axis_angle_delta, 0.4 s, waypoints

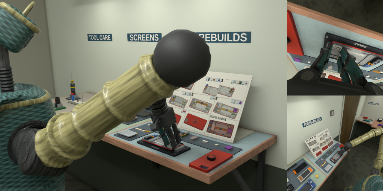R 564 -244 48, 41 3 -91, -7 100 0, 26. Camera -222 -1063 494, 61 76 -23, 77 -63 -4

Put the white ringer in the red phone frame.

position: 0.1 0.0 -0.1; rotation: -1.00 0.03 0.09 0.1; gripper: 4.1
